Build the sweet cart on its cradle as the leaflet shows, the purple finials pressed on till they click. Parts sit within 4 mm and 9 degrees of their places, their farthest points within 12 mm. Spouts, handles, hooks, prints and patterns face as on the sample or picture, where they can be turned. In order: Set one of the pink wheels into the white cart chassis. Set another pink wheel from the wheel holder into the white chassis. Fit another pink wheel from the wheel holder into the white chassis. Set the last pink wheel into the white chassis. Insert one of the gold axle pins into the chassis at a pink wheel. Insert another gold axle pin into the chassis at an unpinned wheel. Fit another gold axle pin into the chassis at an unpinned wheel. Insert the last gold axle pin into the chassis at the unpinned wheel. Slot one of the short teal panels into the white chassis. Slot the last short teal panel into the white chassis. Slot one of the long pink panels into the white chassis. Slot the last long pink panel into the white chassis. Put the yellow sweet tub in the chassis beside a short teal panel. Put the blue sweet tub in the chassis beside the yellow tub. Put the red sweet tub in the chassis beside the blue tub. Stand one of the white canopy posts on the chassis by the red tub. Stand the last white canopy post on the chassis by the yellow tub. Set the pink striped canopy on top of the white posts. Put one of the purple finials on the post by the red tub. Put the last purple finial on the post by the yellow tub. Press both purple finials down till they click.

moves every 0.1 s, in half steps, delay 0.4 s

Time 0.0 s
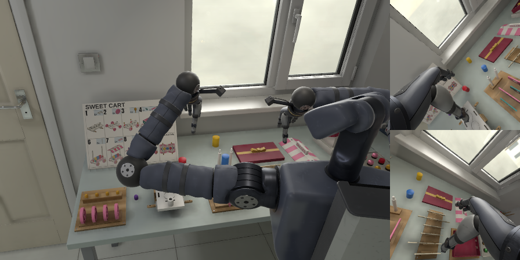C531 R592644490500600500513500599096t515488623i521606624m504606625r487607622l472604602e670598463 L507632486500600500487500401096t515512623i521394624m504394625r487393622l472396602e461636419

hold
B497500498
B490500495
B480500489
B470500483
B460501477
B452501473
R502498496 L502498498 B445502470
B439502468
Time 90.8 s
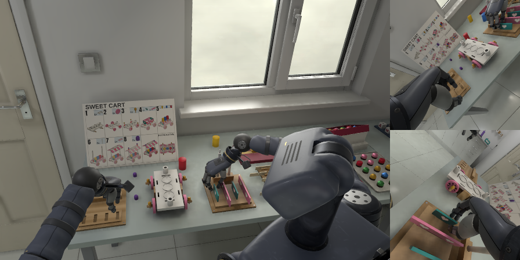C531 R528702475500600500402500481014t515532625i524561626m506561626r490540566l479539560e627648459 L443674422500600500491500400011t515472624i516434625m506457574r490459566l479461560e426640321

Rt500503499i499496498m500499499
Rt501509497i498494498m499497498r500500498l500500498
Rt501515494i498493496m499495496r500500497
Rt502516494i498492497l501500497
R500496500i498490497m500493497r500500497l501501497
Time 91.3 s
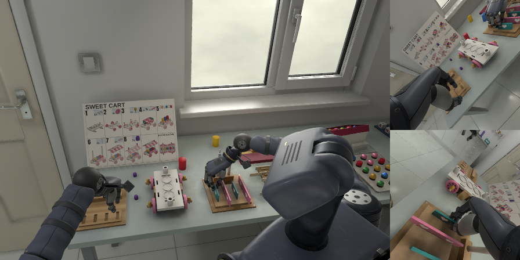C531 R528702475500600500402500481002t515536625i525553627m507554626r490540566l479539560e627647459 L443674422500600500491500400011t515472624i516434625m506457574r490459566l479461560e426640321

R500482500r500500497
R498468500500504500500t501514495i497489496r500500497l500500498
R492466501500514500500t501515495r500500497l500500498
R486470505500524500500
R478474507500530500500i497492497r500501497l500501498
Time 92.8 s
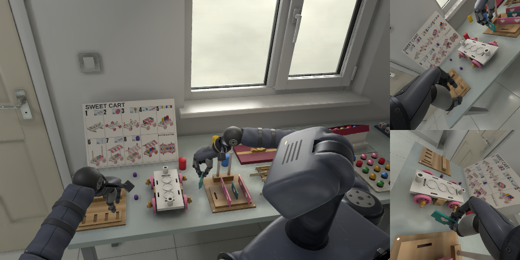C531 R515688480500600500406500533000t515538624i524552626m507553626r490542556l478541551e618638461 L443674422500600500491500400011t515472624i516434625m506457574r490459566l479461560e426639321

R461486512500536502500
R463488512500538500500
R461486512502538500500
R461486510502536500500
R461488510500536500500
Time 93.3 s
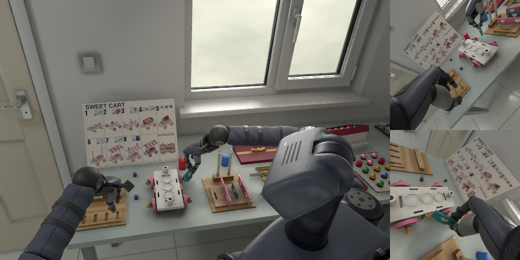C531 R504684483500600500423500563000t515538624i524552626m507553626r490543556l478541551e606634462 L443674422500600500491500400011t515472624i516434625m506457574r490459566l479461560e426639321

R461490512500536500500
R461492514500536500500
R461496514500536500500
R461500512500536500500
R470508506502530500500
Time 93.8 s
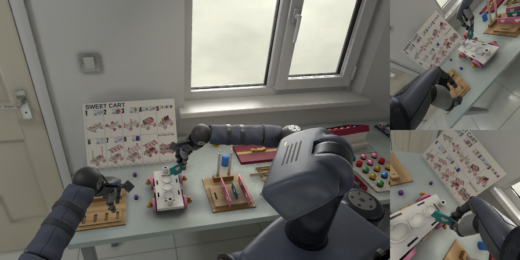C531 R494681486500600500449500586000t515538624i524552626m507554626r490543556l478541551e590632461 L443674422500600500491500400011t515472624i516434625m506457574r490459566l479461560e426639320

R482518505502522500500
R492530503500512500500
R498534502500506500500e492512496
R500522500e498506500
Re502502500
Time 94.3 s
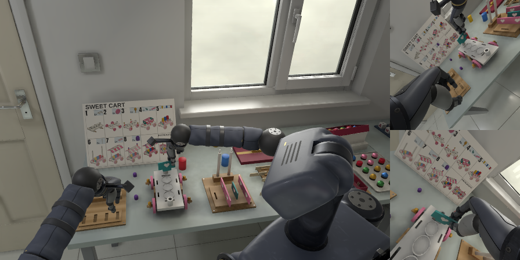C531 R484681489500600501477499597000t515538624i524552626m507554626r490543556l478541551e572632455 L443674422500600500491500400011t515472624i516434625m506457574r490459566l479461560e426639321

hold
hold
R502500500
hold
R500500500502500500500
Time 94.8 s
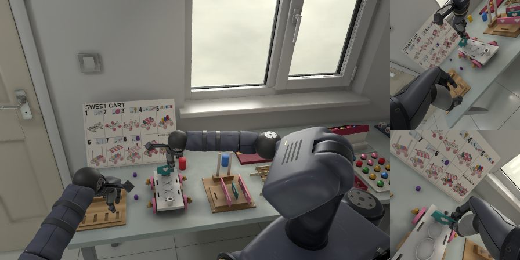C531 R484687489500600501482499598000t515538624i524552626m507554626r490543556l478541551e569635453 L443674422500600500491500400011t515472624i516434625m506457574r490459566l479461560e426639320

R500500500504502502500
R500500500504504502500t503515494
R502502500504506500500
R502502500506506500500
R502500500506504502500
R502500500504504502500
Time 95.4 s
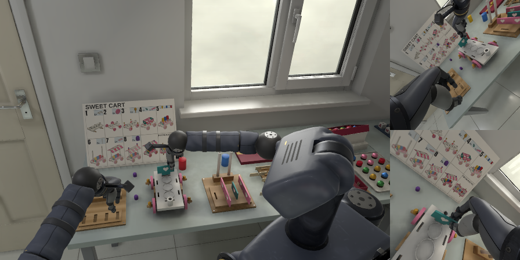C531 R484687489499600502482498598000t515538624i524552626m507554626r490543556l478541551e569635454 L443674422500600500491500400011t515472624i516434625m506457574r490459566l479461560e426639320

R502500500504504500500
hold
hold
hold
R502504500502500500500
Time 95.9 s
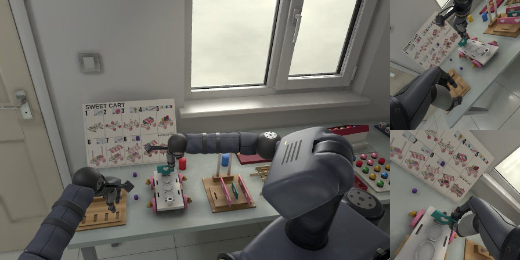C531 R484687489498600507487493599000t515538624i524552626m507553626r490543556l478541551e569635453 L443674422500600500491500400011t515472624i516434625m506457574r490459566l479461560e426639320

R500510498504500500500
R500516498
R500518500
R502518502
R502516500
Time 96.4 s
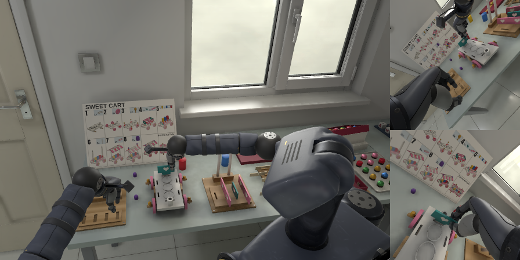C531 R484688489498600509488491599000t515538624i524552626m507553626r490543556l478541551e569635453 L443674422500600500491500400011t515472624i516434625m506457574r490459566l479461560e426639320

hold
R500504500
hold
hold
Rt502511497i499493498m499494497
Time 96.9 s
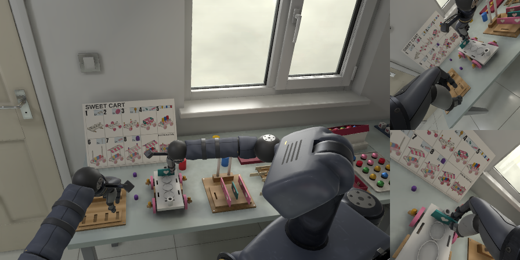C531 R484692489498600509488490599000t515538624i524552626m507554626r490543556l478541551e569638453 L443674422500600500491500400011t515472624i516434625m506457574r490459566l479461560e426639320

R500502500500498500500t501504499i500498499m500498499
Rt500499500i500501500m500501500
R502502500500500500500t500498500i500502500m500502500
R502500498t500497500i500503500m500504500
R504494498t500496500i500504500m500504500
R502476498t500495500i499509500m500506500r500498504l500500503e502480502
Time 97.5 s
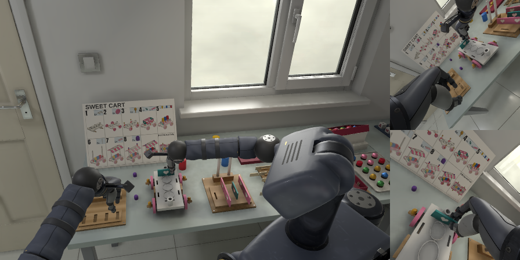C531 R484692489498600510488490599001t515537624i524552626m507553626r490543556l478541551e569638453 L443674422500600500491500400011t515472624i516434625m506457574r490459566l479461560e426639320

R502462496t500498500i499507499l500499503
R511462489500490500500i500504499r500498507l501498506
R521470479498478500500r500499504l500499504
R532482468498468500500r500500504l500500503
R541492460498464500500r500500502l500500502
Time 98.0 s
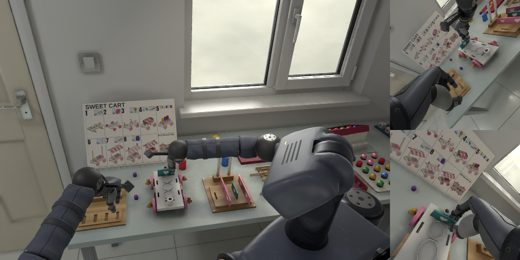C531 R485690489498600510488490599011t515533624i524558626m507559626r490543556l478541551e570636454 L443674422500600500491500400011t515472624i516434625m506457574r490459566l479461560e426639320

R543498457498464500500r500500502
R541502456498464498500r500500502e565494516
R541506456496464498500l501500501e563492512
R543506459496464498500r500499501
R547506461498464498500r500499501
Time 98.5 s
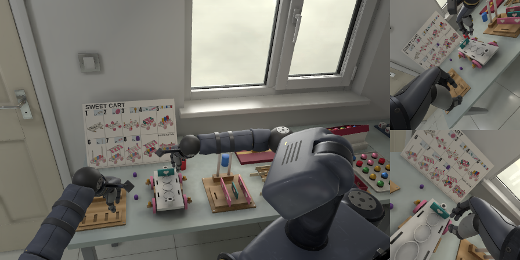C531 R491684482496600509467491594015t515532624i524562625m507562626r490541563l478540557e582632459 L443674422500600500491500400011t515472624i516434625m506457574r490459566l479461560e426639320

R548508465498464498500
R552510471496464498500l500499501
R556510477496464498500
R557508488498466500500
R558508496498466498500e575500491
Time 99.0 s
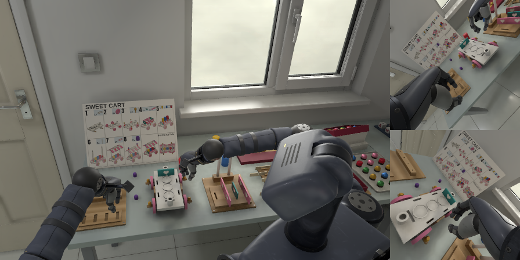C531 R502685471496600506437493578015t515532624i524562625m507562626r490540566l479540559e600632462 L443674422500600500491500400011t515472624i516434625m506457574r490459566l479461560e426640321

R560510504498464498500e573494487 Le500492500
R559510512498464498500
R557508520498464498500
R555506525500464498500
R552508527500464498500
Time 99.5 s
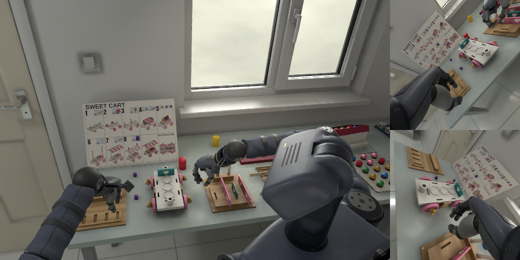C531 R517687466496600503415495553015t515532624i524562625m507562626r490540566l479539560e620633461 L443674422500600500491500400011t515472624i516434625m506457574r490459566l479461560e426639321

R552510527500464498500
R552512529500462498500
R552514529500462496500
R548518529500464496500
R543524525500466498500
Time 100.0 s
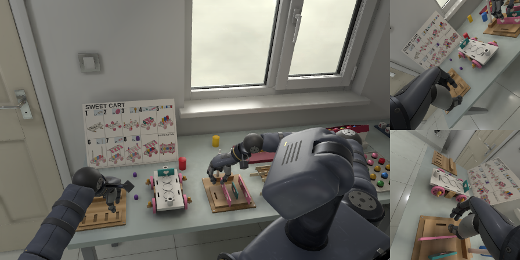C531 R533690471497600500403497522015t515532624i524562625m507562626r490540566l479539560e637634456 L443674422500600500491500400011t515472624i516434625m506457574r490459566l479461560e426639320

R529528516500474498500
R515532509502482498500
R506532502e496504502
R502530500
R500518502500500500500
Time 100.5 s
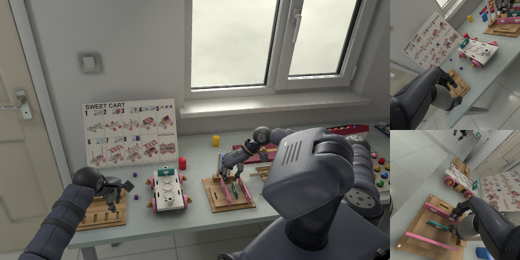C531 R546694478499600500401499489015t515532624i524562625m507562626r490540566l479539560e643638454 L443674422500600500491500400011t515472624i516434625m506457574r490459566l479461560e426639320

R500508500
hold
hold
hold
R500500498
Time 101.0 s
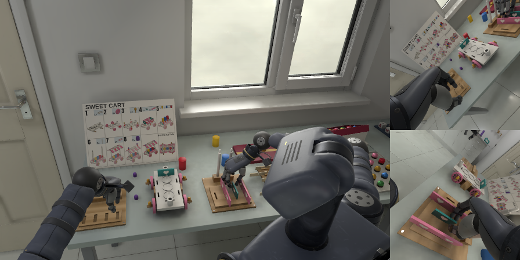C531 R548702479500600500402500481015t515532624i524562625m507562626r490540566l479539560e642640454 L443674422500600500491500400011t515472624i516434625m506457574r490459566l479461560e426639320

hold
R500500498
hold
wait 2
R500498500500498500500t500505500i500495500m500494500
hold
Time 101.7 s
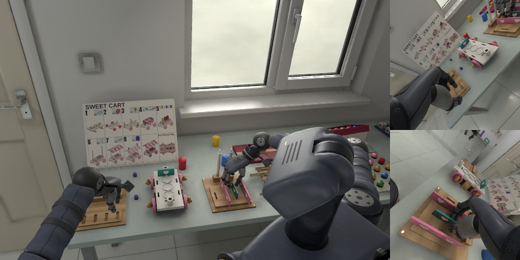C531 R548702479500600500402500481015t515532624i524562625m507562626r490540566l479539560e642640454 L443674422500600500491500400011t515472624i516434625m506457574r490459566l479461560e426639320

Rt500505500i500495500m500494500
Rt500505500i500494500m500494500
Rt500504500i500495500m500494500
Rt500499500i500494500m500499499
Rt500506498i499498499m499497498l500500499
R500500500t501512496i498497498m499495497r500500497l501501498
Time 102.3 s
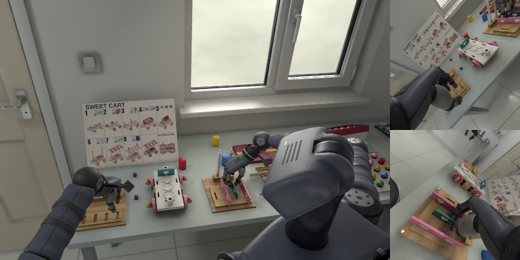C531 R548701479500600500402500480005t515537624i524557625m507556626r490540566l479539560e642640454 L443674422500600500491500400011t515472624i516434625m506457574r490459566l479461560e426639320

R500484500500502500500t502518494i498496497m499493497l501500497
R500466500500506500500t502516494i498494497r500500497l501501497
R496456498500514500500i499493497m499492496r500500497
R490456495500522500500t501514495r500500497l501500498
R481456491500530500500i499492497r500500497l500500498
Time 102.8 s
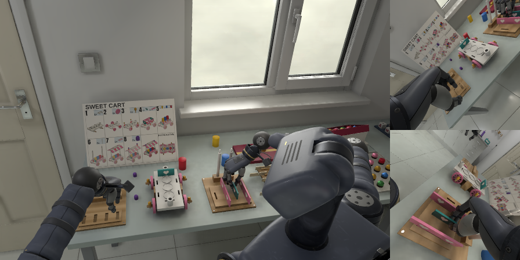C531 R548701479500600500402500480001t515537625i524554626m506553626r490540566l479539559e642640454 L443674422500600500491500400011t515472624i516434625m506457574r490459566l479461560e426639320

R471458486500536500500
R461462482500536500500r500501497l500500498
R455466479500536500500e475468510
R453474479500538500500r500501498l500501498
R451478477500538500500
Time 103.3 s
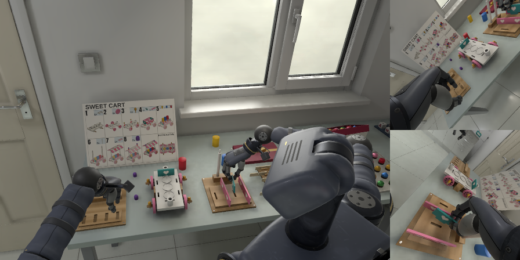C531 R546691478500600500400500496000t515539624i524554625m506554626r490540561l479539555e643636453 L443674422500600500491500400011t515472624i516434625m506457574r490459566l479461560e426639320

R449482477500536502500r499501498
R447486477500536502500
R447490477498538500500r500501499l500501499
R447490477498538500500
R447492475500538500500r500502499l500501499
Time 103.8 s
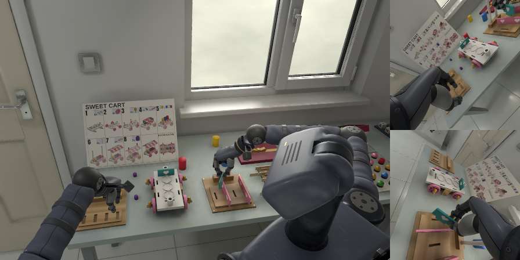C531 R534683473500600501405500530000t515539624i524554625m506553626r490541558l479540552e636629456 L443674422500600500491500400011t515472624i516434625m506457574r490459566l479461560e426639320

R445494475500538500500
R445496477500538500500e417482507
R447496477500536500500
R447496477500536500500
R447496475500538500500
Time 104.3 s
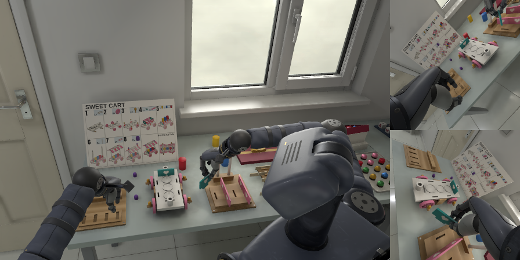C531 R520680466500600500421500561000t515539624i524554625m506553626r490542556l478542551e620625461 L443674422500600500491500400011t515472624i516434625m506457574r490459566l479461560e426639320

R447498475500538500500
R445500477500536500500
R447504477500536500500e411494476
R451508477500536500500
R459516481502530500500
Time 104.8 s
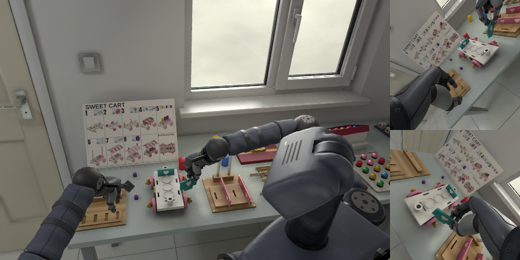C531 R505679460500600500446500584000t515539624i524554625m506553626r490543556l478542551e597622461 L443674422500600500491500400011t515472624i516434625m506457574r490459566l479461560e426639320

R471524486502524500500
R486532493500514500500
R498534500
R502522502
R502508500
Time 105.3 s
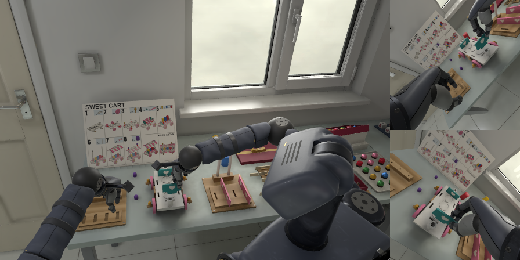C531 R492680454500600500476500597000t515539624i524554625m506553626r490543556l478542551e574622455 L443674422500600500491500400011t515472624i516434625m506457574r490459566l479461560e426639320

hold
hold
R500502500506494498500
R502504498512490497500
R502504498508494497500
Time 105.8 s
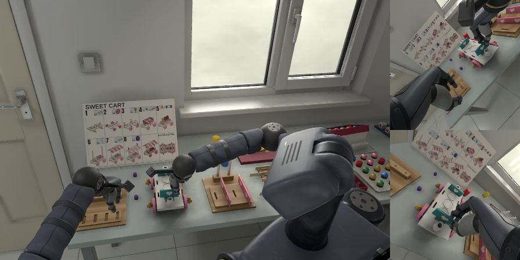C531 R490687453500600500482500598000t515539624i524554625m506553626r490543556l478542551e571626454 L443674422500600500491500400011t515472624i516434625m506457574r490459566l479461560e426639320

R500504500
R500512500
R502518500
R502518500
R500514500
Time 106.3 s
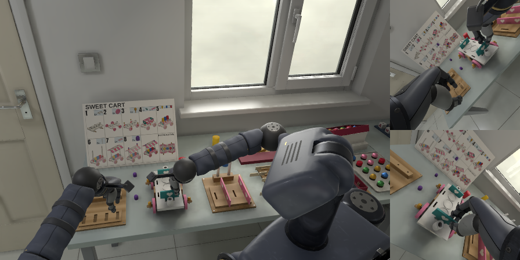C531 R490687453502600506478495597000t515539624i524554625m506553626r490543556l478542551e570626453 L443674422500600500491500400011t515472624i516434625m506457574r490459566l479461560e426639320

R500508500
hold
hold
R500500500500498500500t500507498i499496499m500496499
Rt499500500i500499500m500499500
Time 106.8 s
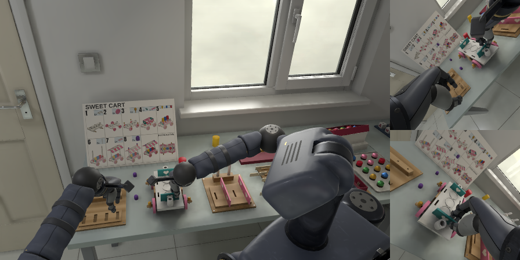C531 R490691453502600505478495597000t515539624i524554625m506553626r490543556l478542551e570628453 L443674422500600500491500400011t515472624i516434625m506457574r490459566l479461560e426639320

Rt500499500i500502500m500502500
Rt500498500i500503500m500503500
Rt500497500i500504500m500504500
R502498500t500495500i500505500m500506500r500499502l500499501
R502480500t500496500r500497503l500500503e500480498
R502464500r500499505l500499503
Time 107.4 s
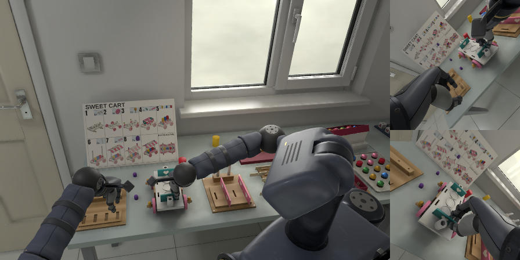C531 R490691453502600506477495597003t515537625i524555626m506554626r490543556l478542551e570628453 L443674422500600500491500400011t515472624i516434625m506457574r490459566l479461560e426639320

R510464503500490500500i499501500r500499503l501498506
R522476507500478500500r500501505
R533486514500468500500r500499505l500500503
R541494517498464500500m500500499r500499505l500500502
R545500515498464500500
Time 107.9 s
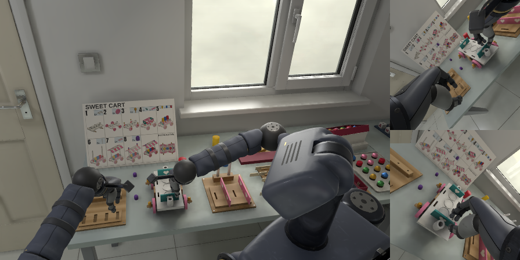C531 R490688453502600506477495597014t515532625i524561625m506561626r490541559l478541553e570625453 L443674422500600500491500400011t515472624i516434625m506457574r490459566l479461560e426639320

R543502515498464502500
R543504517498464500500l501500501e581500515
R545506515498464500500e578498509
R543506515498464500500
R543508517498464500500
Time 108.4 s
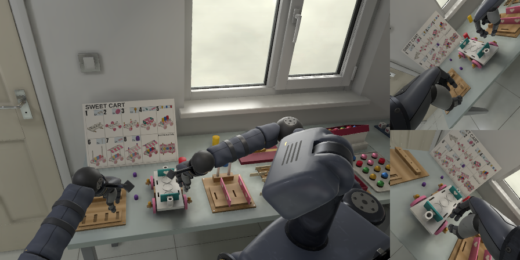C531 R499684457501600505451496587014t515532625i523561625m506561625r490540566l478540559e587623459 L443674422500600500491500400011t515472624i516434625m506457574r490459566l479461560e426639320

R543508517498462500500
R545510515498462500500
R543510517498464500500
R543510517498464498500
R543510517498464498500
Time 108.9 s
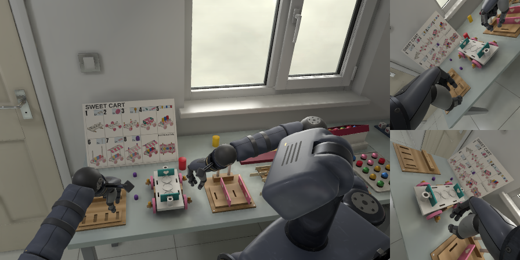C531 R511686461499600504425497566014t515532625i523561625m506561625r490540566l479540559e608624461 L443674422500600500491500400011t515472624i516434625m506457574r490459566l479461560e426639320

R543510517498464500500e547502489
R543512517500462500500e541500489
R541512517500462500500e541506489
R541514515500464498500
R539514514500464498500
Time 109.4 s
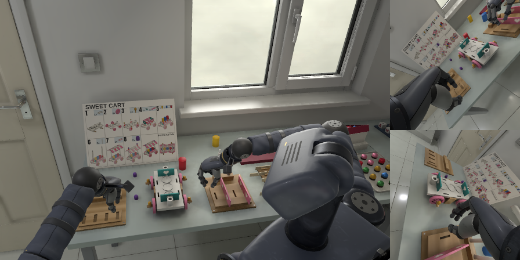C531 R523689465499600502407499536014t515532625i523561625m506561625r490540566l479540559e625627460 L443674422500600500491500400011t515472624i516434625m506457574r490459566l479461560e426639320

R539518514498462498500
R535522512498464498500
R524526507500472500500
R512528505500482500500
R504532502500490500500
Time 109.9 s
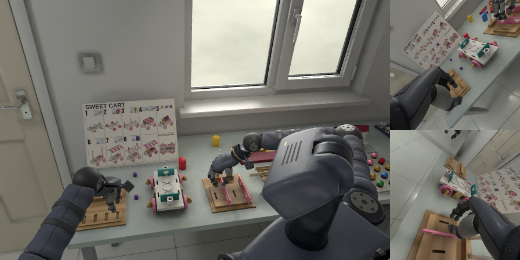C531 R534692469499600501400499503014t515532625i523561625m506561625r490540566l479540559e635629457 L443674422500600500491500400011t515472624i516434625m506457574r490459566l479461560e426639320

R502530500
R500520500
hold
hold
hold
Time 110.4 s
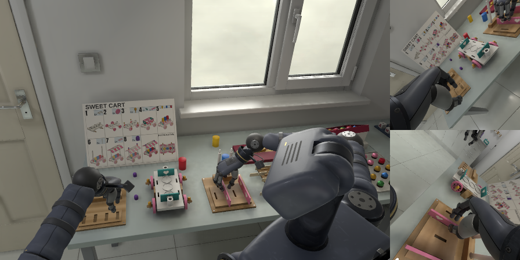C531 R539699471500600500402499481014t515532625i523561625m506561625r490540566l479540559e637635456 L443674422500600500491500400011t515472624i516434625m506457574r490459566l479461560e426639320

Rt500506500i500495500m500496500
hold
Rt500506500i500494500m500496500
Rt500505500i500494500m500496501
Rt500505500i500494500m500496501
Rt500500499i500499499m500495500
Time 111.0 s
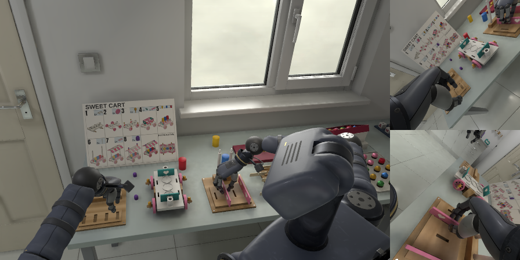C531 R539702471500600500402499481010t515534625i523559626m506559625r490540566l479540559e636637457 L443674422500600500491500400011t515472624i516434625m506457574r490459566l479461560e426639320

Rt500505499i499496499m500498499
R500498500t501512496i499494497m500497497r500500498l500500499
R500482500t502518494i498492497m500496497r500500497l500500497
R494464500t502518494i498491497m500494497
R472454498r500500497e475476508
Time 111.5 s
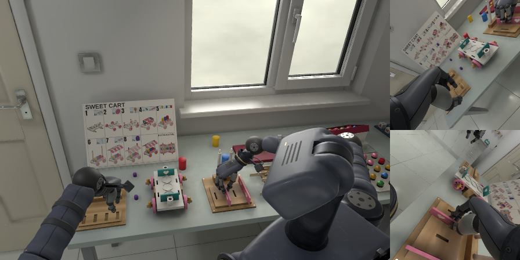C531 R539702471499600500402499481002t515537625i524554626m506554626r490540566l479540559e636636457 L443674422500600500491500400011t515472624i516434625m506457574r490459566l479461560e426639320

R444454496r500500497l501501498e455472515
R418456495i498491496m499492496l501501498e427472521
R402458494r500500497l501501498e415480521
R396460495l500500498e407478516
R396464495r500501497l500500498e399486512
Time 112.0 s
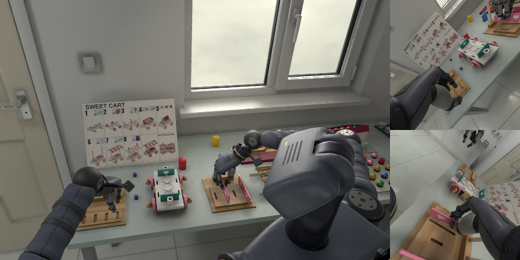C531 R535694471499600500402499481000t515539625i524554626m507555626r490540563l479540557e635634457 L443674422500600500491500400011t515472624i516434625m506457574r490459566l479461560e426639320

R394466495e402484504
R394468495500502500500r500501498l500501498
R394472495
R392476495r499501498
R394486495
